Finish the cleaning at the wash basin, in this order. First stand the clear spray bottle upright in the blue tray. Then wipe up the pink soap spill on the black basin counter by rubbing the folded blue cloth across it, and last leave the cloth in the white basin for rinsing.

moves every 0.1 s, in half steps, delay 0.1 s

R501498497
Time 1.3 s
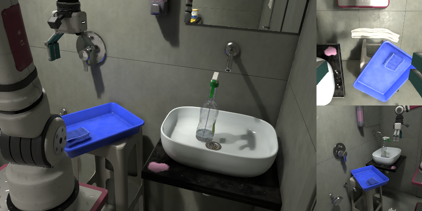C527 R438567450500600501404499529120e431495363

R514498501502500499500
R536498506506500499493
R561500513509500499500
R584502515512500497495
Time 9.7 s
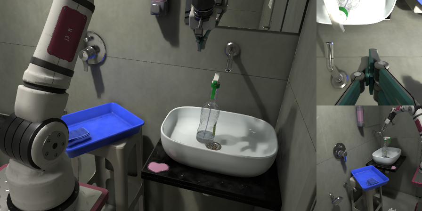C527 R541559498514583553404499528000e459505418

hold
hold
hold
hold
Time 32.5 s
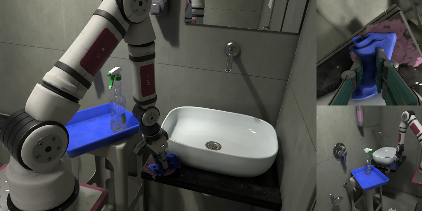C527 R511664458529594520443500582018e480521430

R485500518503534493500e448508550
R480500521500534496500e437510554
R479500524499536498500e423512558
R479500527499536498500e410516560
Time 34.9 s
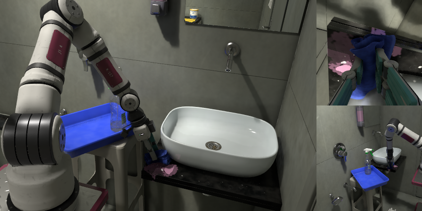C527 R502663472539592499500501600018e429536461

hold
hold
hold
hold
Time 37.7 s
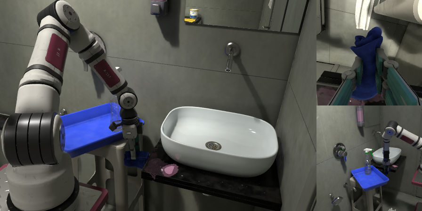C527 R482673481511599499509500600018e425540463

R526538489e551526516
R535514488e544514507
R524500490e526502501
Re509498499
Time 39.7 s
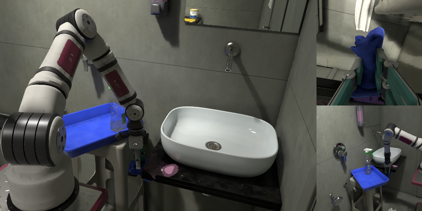C527 R488681479509600500509499600018e437546467

hold
hold
hold
hold
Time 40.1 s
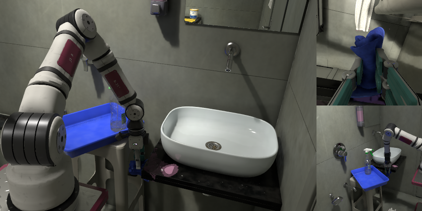C527 R488681479509600500509499600018e437546467

hold
hold
hold
hold
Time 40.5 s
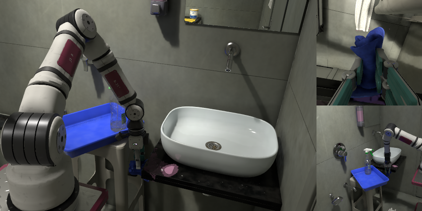C527 R488681479509600500509499600018e437546467

hold
hold
hold
hold
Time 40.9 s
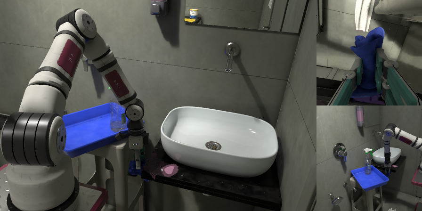C527 R488681479509600500509499600018e437546467

hold
hold
hold
hold
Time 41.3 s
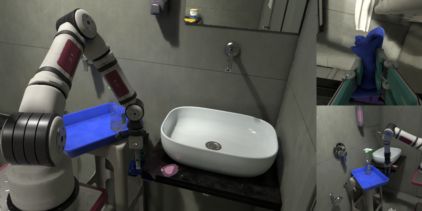C527 R488681479509600500509499600018e437546467

hold
hold
hold
hold
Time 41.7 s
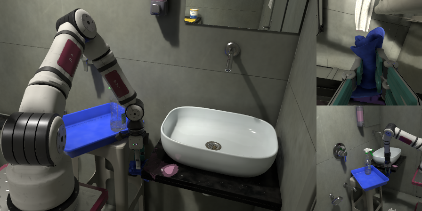C527 R488681479509600500509499600018e437546467

hold
hold
hold
hold
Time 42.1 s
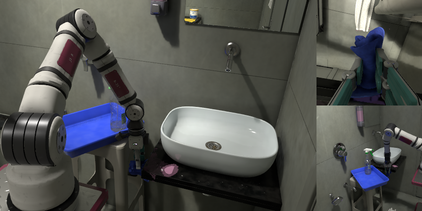C527 R488681479509600500509499600018e437546467

hold
hold
hold
hold
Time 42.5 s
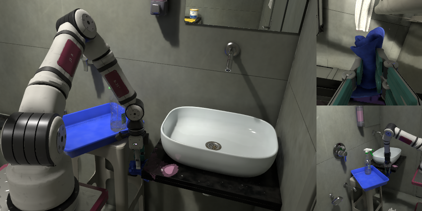C527 R488681479509600500509499600018e437546467

hold
R506492510
R510486517
R502482496
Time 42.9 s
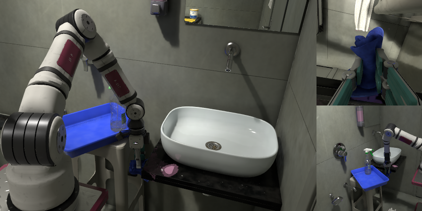C527 R488680481508600500509499600018e437546467

R495478473
R498472485
R505464509499500498500
R505450513499490498500
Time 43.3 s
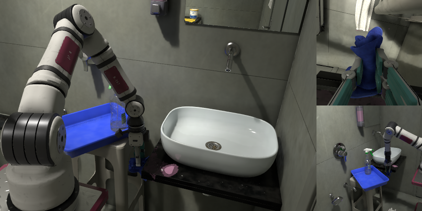C527 R488677479508600500509499600018e436543465

R501436502501478497500
R498428492501470495500
R499428487501466495500
R506438475501464495500
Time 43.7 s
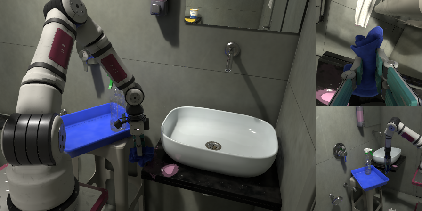C527 R488663479511599502491499600018e432534459

R520450463502462496500
R533464450502462496500
R540474441501462495500e564456450
R545480436501462495500e573460447
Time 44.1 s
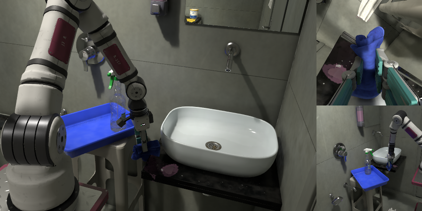C527 R492654472514599507468498595018e438521448

R547482435502462496500
R551486442502462496500
R556492453501462495500
R558500465501462495500
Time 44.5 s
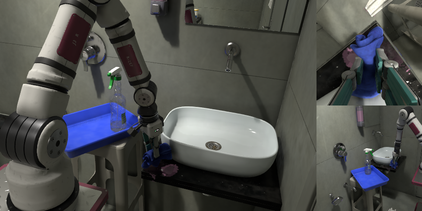C527 R504651457515598513441499581018e456513435

R558508472502464496500
R542526484503476498500
R522542494502488499500
R509548499
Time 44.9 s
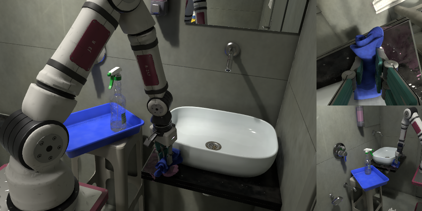C527 R515656453515597516426500568018e474514425

R501542502
R498522501
R499506498
hold
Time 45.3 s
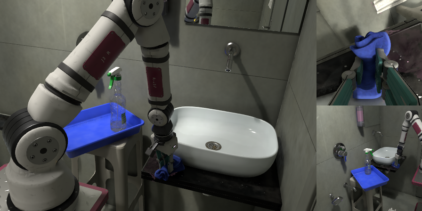C527 R516663453515597517426500567018e487521422

hold
hold
hold
hold
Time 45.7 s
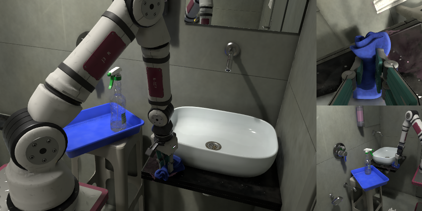C527 R516664453515597517426500567018e488521421

hold
hold
hold
hold
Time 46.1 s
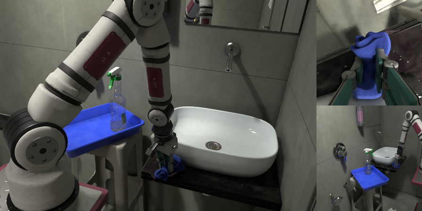C527 R516664453515597517426500567018e488521421

hold
hold
hold
hold
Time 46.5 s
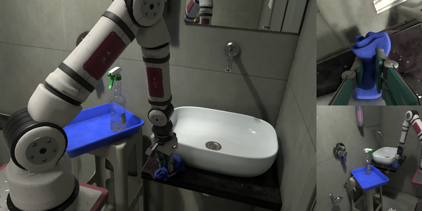C527 R516664453515597517426500567018e488521421

hold
hold
hold
hold
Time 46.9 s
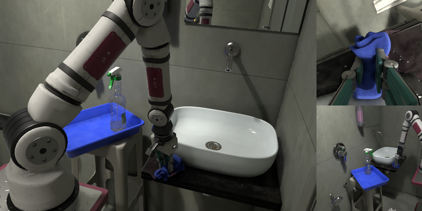C527 R516664453515597517426500567018e488521421

hold
hold
hold
hold
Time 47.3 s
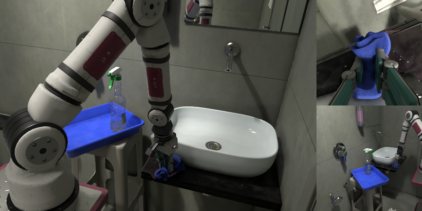C527 R516664453515597517426500567018e488521421

hold
hold
hold
hold
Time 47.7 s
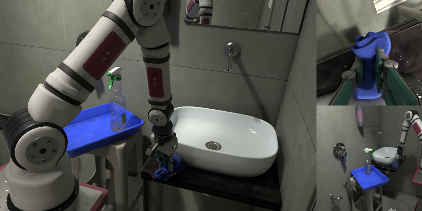C527 R516664453515597517426500567018e488521421

hold
hold
hold
hold
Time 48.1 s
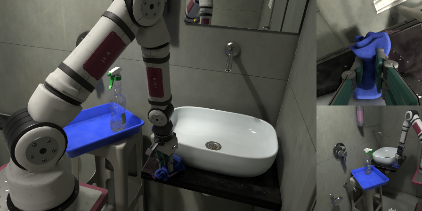C527 R516664453515597517426500567018e488521421

hold
hold
hold
hold
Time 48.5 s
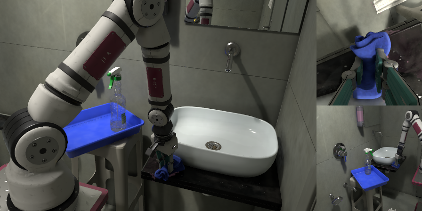C527 R516664453515597517426500567018e488521421

hold
hold
hold
hold
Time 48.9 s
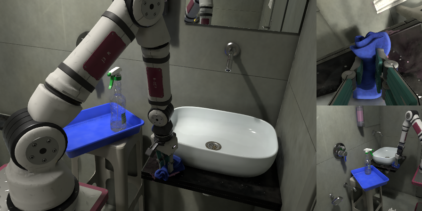C527 R516664453515597517426500567018e488521421

hold
R500474493502498499500
R503452486503494498500
R516466484502492499500
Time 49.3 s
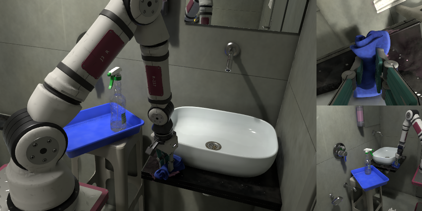C527 R516660452516597518425500566018e487519420

R526502482500492500500
R519530489500494500500
R508536498502496499500
R501522502
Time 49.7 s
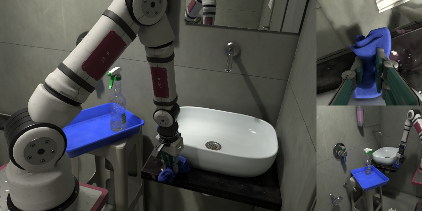C527 R520662449515597518423500564018e489519416

R500504500
R497500499
hold
hold
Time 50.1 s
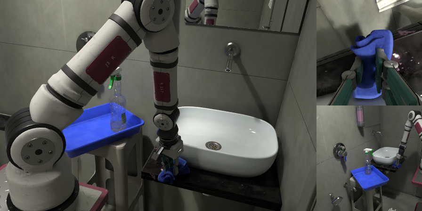C527 R520664449515597519423500563018e494522414

hold
hold
hold
hold
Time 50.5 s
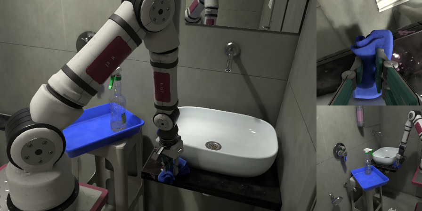C527 R520664449515597519423500563018e494522414

hold
hold
hold
hold
